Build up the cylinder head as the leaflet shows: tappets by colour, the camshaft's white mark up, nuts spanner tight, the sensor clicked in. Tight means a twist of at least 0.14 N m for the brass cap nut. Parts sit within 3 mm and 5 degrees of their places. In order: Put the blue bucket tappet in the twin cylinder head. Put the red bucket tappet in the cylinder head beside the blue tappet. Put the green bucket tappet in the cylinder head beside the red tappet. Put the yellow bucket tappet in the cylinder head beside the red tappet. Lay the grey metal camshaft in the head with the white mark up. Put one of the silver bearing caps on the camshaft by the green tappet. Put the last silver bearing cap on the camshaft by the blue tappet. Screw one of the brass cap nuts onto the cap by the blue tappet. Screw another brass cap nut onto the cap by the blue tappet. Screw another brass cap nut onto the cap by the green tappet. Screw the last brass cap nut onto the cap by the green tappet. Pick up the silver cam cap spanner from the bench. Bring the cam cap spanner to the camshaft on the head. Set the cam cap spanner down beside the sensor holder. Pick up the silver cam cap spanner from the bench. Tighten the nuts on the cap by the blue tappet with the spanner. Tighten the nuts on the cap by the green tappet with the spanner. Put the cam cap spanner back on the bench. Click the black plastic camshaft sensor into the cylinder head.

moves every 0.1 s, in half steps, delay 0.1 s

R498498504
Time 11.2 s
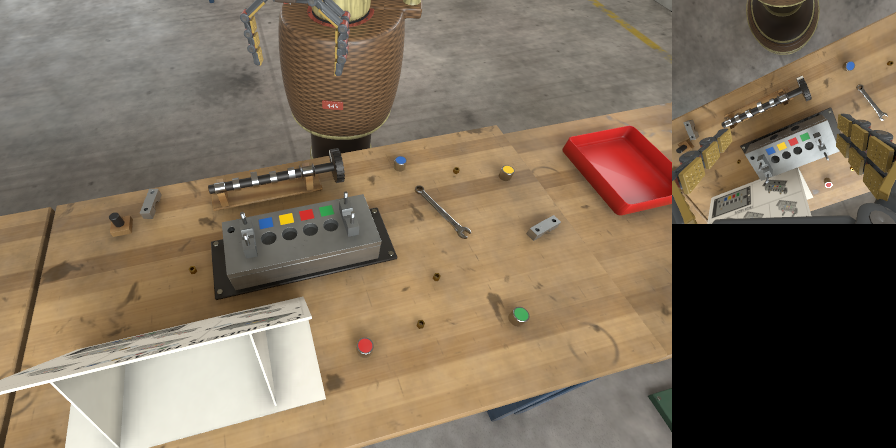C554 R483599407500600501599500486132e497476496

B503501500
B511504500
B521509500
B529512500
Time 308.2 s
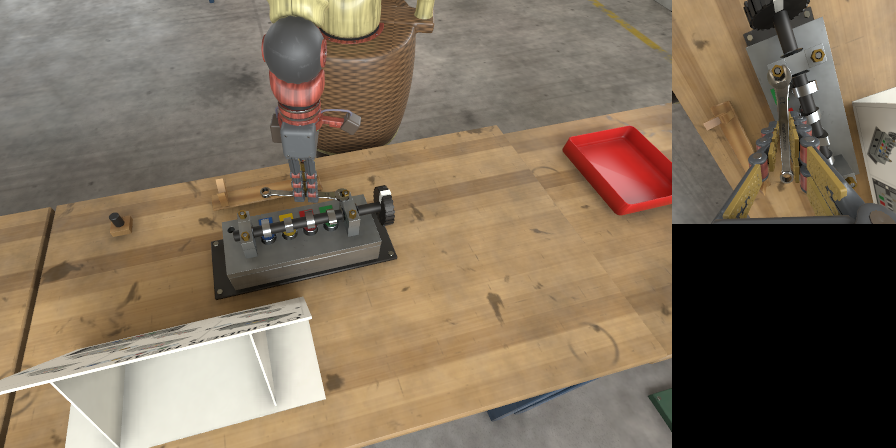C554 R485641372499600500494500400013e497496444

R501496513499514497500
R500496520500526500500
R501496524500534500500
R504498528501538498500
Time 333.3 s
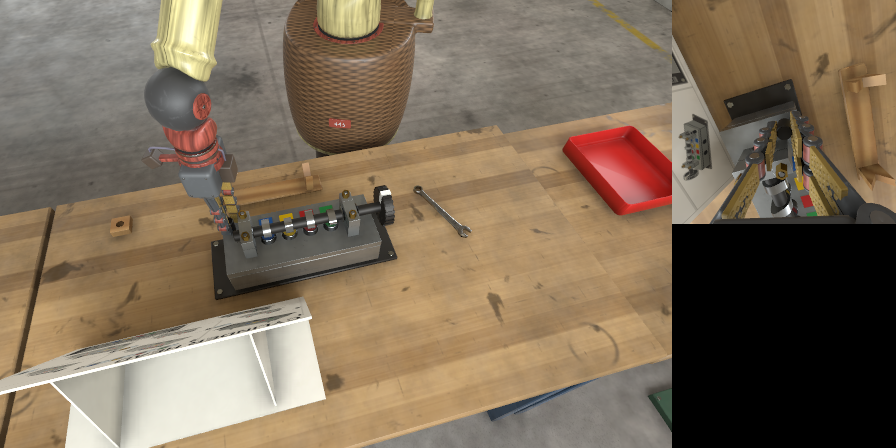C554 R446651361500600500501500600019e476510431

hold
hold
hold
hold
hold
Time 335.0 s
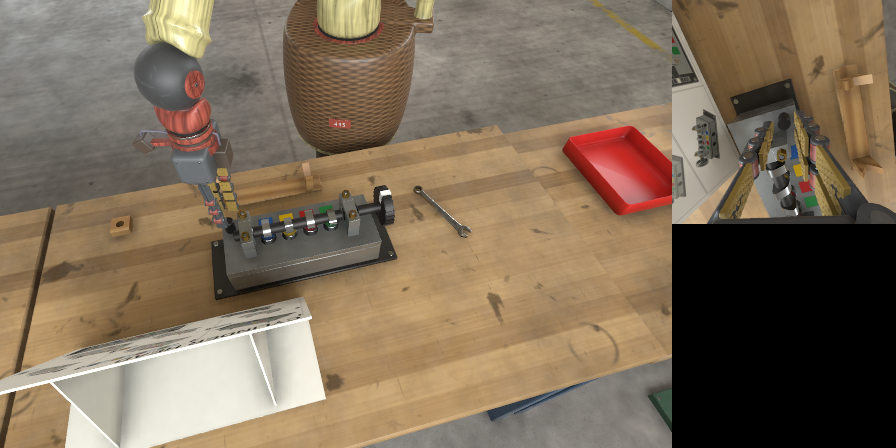C554 R446641361500600499501501600029e478504436

R501410503
R502428501
R502460501
R500480500
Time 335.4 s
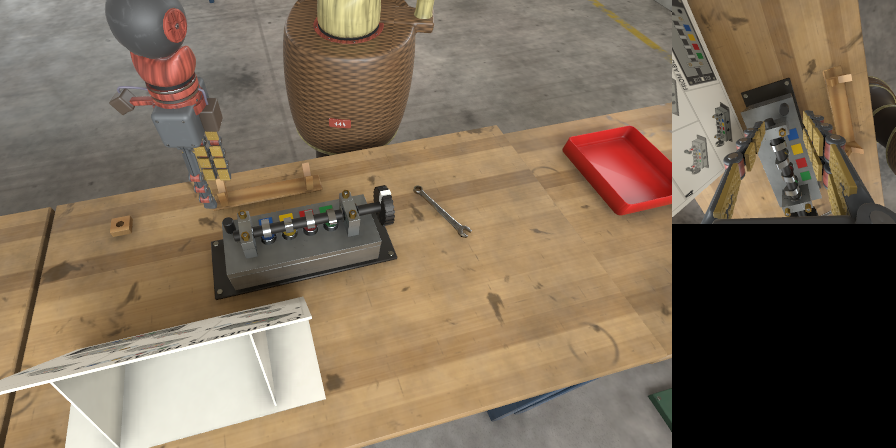C554 R446624361500600499501501600057e481497442

R499494502
hold
hold
hold
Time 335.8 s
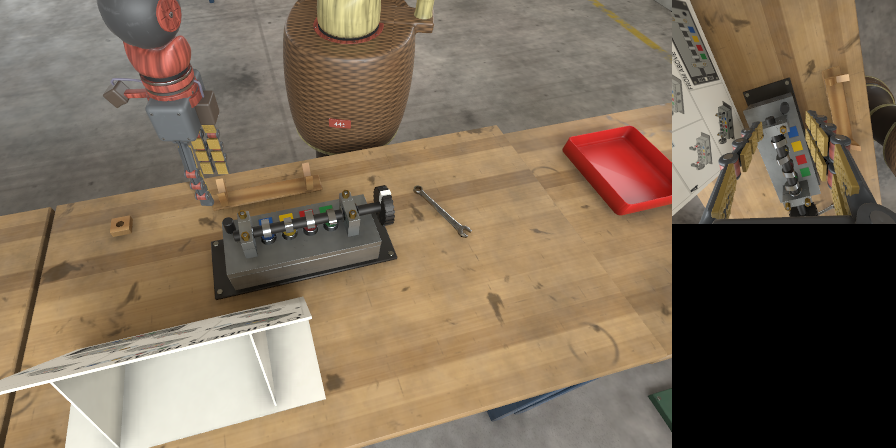C554 R446622360500600500501500600060e481496443

hold
hold
hold
hold
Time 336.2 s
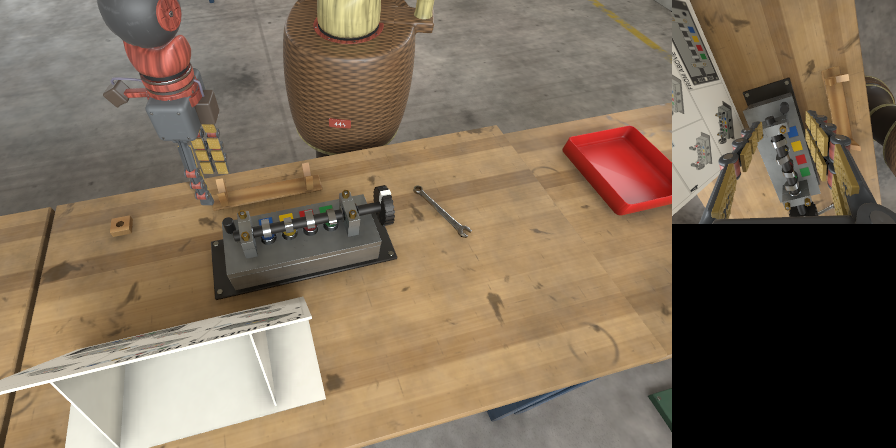C554 R446622361500600500501500600060e481496443

hold
hold
hold
hold
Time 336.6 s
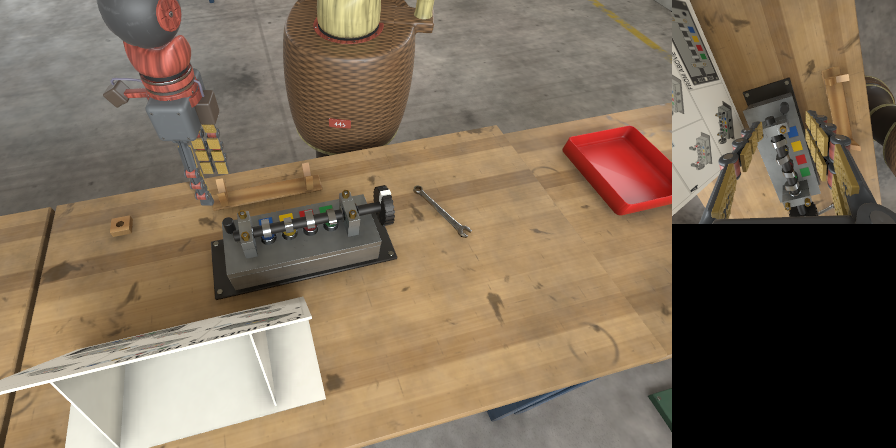C554 R446622361500600500501500600060e481496443

done
